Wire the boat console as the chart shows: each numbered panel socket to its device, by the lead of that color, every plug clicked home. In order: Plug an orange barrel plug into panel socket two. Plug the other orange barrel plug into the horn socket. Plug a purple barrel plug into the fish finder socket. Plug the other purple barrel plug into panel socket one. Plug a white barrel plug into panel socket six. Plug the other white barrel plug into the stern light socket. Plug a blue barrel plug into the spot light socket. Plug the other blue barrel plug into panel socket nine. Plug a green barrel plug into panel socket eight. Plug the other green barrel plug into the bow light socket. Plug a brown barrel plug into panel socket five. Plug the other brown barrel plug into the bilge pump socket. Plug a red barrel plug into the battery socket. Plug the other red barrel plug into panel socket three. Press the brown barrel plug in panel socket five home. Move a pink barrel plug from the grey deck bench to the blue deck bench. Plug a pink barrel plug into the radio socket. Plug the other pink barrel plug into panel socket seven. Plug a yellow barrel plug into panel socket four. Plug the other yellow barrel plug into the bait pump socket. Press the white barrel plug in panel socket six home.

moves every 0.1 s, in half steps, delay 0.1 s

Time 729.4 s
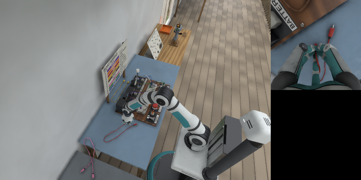C548 R498835450502600506472506404004t500489645i509497645m505508644r494508645l490497645e554694414

R501498492491500504500i494502497
Rr504495497
hold
Rm497495497
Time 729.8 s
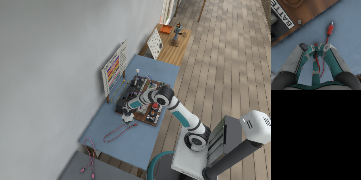C548 R498835449500600502472502404003t500490645i509497645m505507644r494507645l491497645e554694414

hold
Rt500506497i491503495m495493496r506493495l508503496
R502498502498500500500t500510494i486505490m492489491r509488490l514505491
R502498502496500501500t500511493i484505489m491488490r510487489l515505490
Rt500511493i484505489m491487489r510486489l516505489
R502496500t500512493i483506488m490486489r511486488l517505488
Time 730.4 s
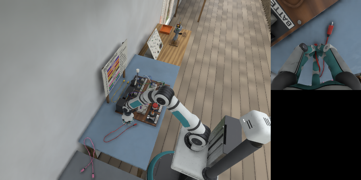C548 R498835449500600500472500404002t500490645i509497645m505507644r495507645l491497645e554694415

Rt500513492i482506487m489485488r511485487l518506487
R502494500i481506486m489484487r512484486l519506486
R502490500t500514491i480507485m488483486r513483485l520507486
R502484500t500515490i479507484m488483484r513482484l521507484
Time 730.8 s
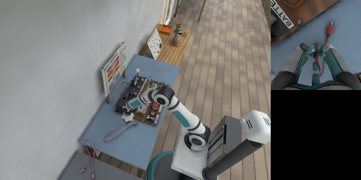C548 R498834449500600500472500404001t500491645i509497645m505507644r495507645l491497645e555694415

R502476500i478507483m487482483r514481483
R502470500
R502480502
R502492502
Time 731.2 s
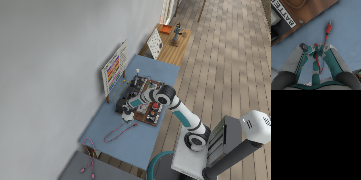C548 R498830449500600500472500404001t500491645i509497645m505507644r495506645l491497645e556691414

hold
R500498500
hold
hold
R503476504499510506500t500521484i471510474m483476475r518476474l529510475
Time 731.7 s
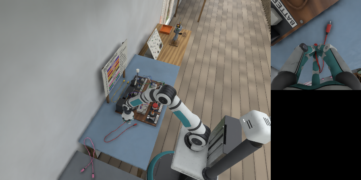C548 R498829449500600500472500404001t500491645i509497645m505507644r495506645l491497645e557691414

R504456509498520511500t500522483i470510473m482475474r519475473l529510473
R508456519499532514500t500522483i469510472m482474473r519474472l530510473
R509468527497542515500t500523483i468510471m481474472r520474471l531511472
R508476533493546516500t500523482i467510470m481473471r520473470l532511471
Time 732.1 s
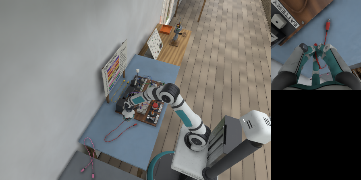C548 R498822451493600500459497409001t500491644i509497645m505507644r495506645l491497645e561686413

R506484535493546516500t500524482i467511469m480472470r521472469l532511470
R506488535495546515500t500524480i466511467m480472468r521472467l533511468
R508492535492548514500t500525480i465511466m480471467r522471466l534512467
R508496533492548514500t500525479i465511465m479471466r522470465l535512466
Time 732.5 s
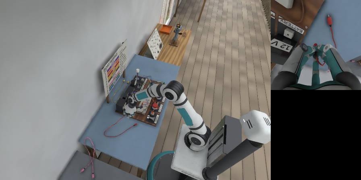C548 R499818459481598500430487429001t500492644i508498645m504507644r495506645l491497645e566683416

R508498533492546514500t500526479i464511464m479470465r522470464l535512465
R508498533492546514500t500526478i463511463m478470463r523469462l536512463
R508498535492546514500
R508498535492546514500
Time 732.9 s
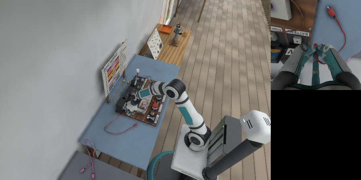C548 R500818468471596503411474464001t500492644i508498645m504507644r495506645l491497645e570683420

R508498533492546512500
R506500535492548512500
R507500537492548514500
R507504539492546514500
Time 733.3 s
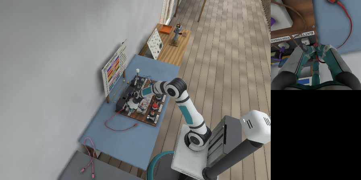C548 R501818475465593508406465495001t500492644i508498645m504507644r495506645l491497645e571683422

R510508541492544512500
R506518533494536509500
R504526524495526505500
R503518514496514503500
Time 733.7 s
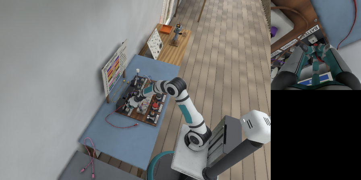C548 R502821483460591514413458527001t500492644i508498645m504507644r495506645l491497645e572686426

R503504504
hold
hold
hold
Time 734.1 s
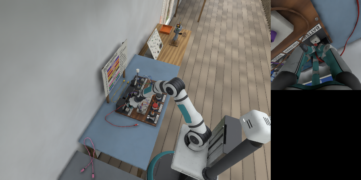C548 R502823485460591515416457533001t500492644i508498645m504507644r495506645l491497645e571688427

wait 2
R502498498
R502498498500502500500
R500498498
R500498498500500500500
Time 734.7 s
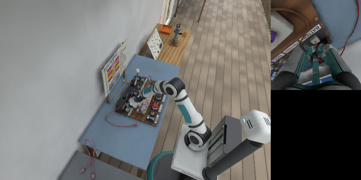C548 R502823485461591515416458534000t500492644i508498645m504507644r495506645l491497645e571688427

hold
hold
R500508502
R498516502
R496514503
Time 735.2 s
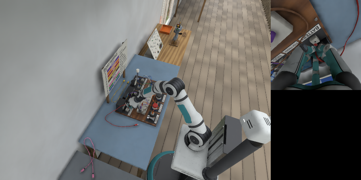C548 R502824485461591515416458534000t500492644i508498645m504507644r495506645l491497645e570688427

R496508503
R498506502
R498506502
R498506500
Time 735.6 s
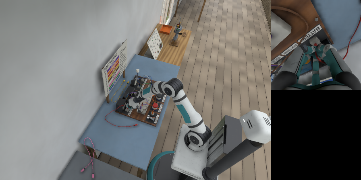C548 R501827486461591515416458534000t500492644i508498645m504507644r495506645l491497645e569691429

R498506500
R492504503
R485502507
R481502510
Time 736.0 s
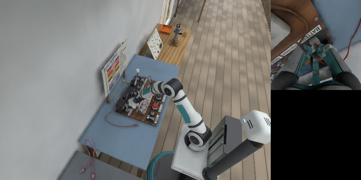C548 R500827486461591515416458534000t500492644i508498645m504507644r495506645l491497645e568692429

R479506510
R481512510t500526478i463512462m479470463
R483520509l537513462
R483524509
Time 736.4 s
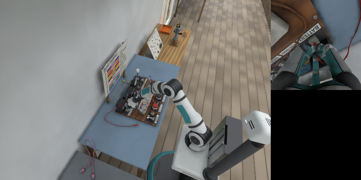C548 R499827486462591515415459534000t500492644i508497645m504507644r495506645l491497645e567693430

R483524509
R485524507
R485522507
R485512507i463512462
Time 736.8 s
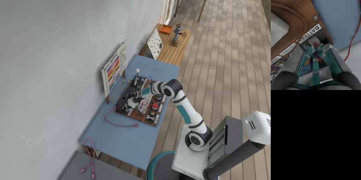C548 R499828486462591515415459534000t500492644i508497645m504507644r495506645l491497645e567693430

R485504507
R485502507
hold
hold
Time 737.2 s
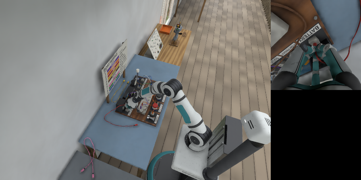C548 R499827486462591514415460534000t500492644i508497645m504507644r495506645l491497645e567693429

R485498507
R485494507
hold
hold
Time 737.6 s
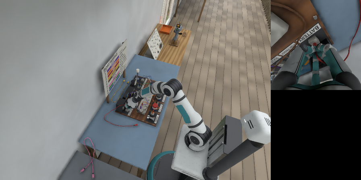C548 R499827486463592514415460534000t500492644i508497645m504507644r495506645l491497645e567693429

R487494506
R487492506
hold
hold
R489484506
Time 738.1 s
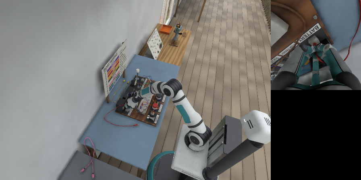C548 R499827486463592514415460534000t500492644i508497645m504507644r495506645l491497645e567693429

R489476506
R498476502
R515490493
R524492489
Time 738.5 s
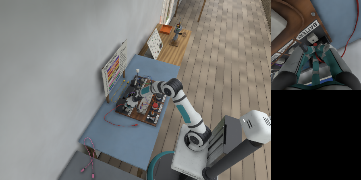C548 R498824487461591515416458534000t500492644i508497645m504506644r495506645l491497645e568691428

R524492489
R515496493
hold
hold
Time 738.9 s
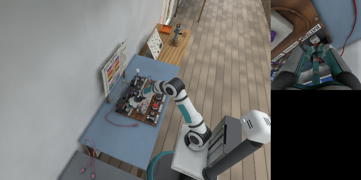C548 R502823485461591515416458534000t500492644i508497645m504506644r495507645l491497645e571688427

hold
R496506501
R492512501
R494512501
R496508503
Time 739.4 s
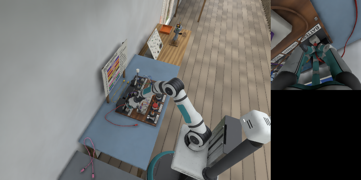C548 R501825486461591515416458534000t500492644i508497645m504506644r495507645l491497645e569690428

R498506502
R498506502
R500506500
R496506501
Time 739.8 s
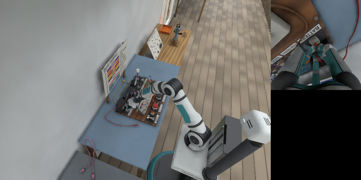C548 R500827486461591515416458534000t500492644i508497645m504506644r495506645l491497645e569691429

R491506504
R487504506
R483504507
R479506510
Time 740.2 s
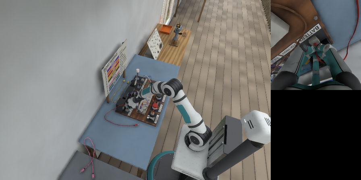C548 R499827486461591515416458534000t500492644i508497645m504506644r495507645l491497645e568692429

R481514510
R483522509
R483528509
R485528507
